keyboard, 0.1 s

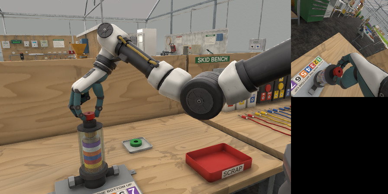R -171 193 567, 0 100 1, -84 0 -54, 25, tips 16 26 124, 24 67 125, 6 67 125, -10 43 56, -22 42 51. Base. Camera 413, 0 24 97, 100 1 0

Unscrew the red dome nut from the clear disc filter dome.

> r1 q5 x15 thumb 0 -8 3 index 0 5 1 middle 0 4 1
